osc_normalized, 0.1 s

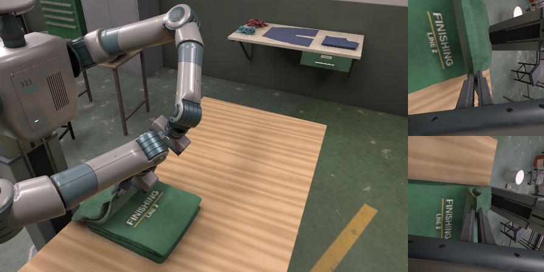R 477 -107 211, -56 0 -83, -83 0 56, 8. L 475 83 212, -56 0 -83, -83 0 56, 8. Base. Camera 990 -577 872, -36 74 -57, 90 44 1

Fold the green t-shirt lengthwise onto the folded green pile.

[0.031, 0.003, -0.031, 0.000, 0.000, 0.000, 0.92, 0.031, 0.003, -0.031, 0.000, 0.000, 0.000, 0.93, 0.000, 0.000, 0.000]
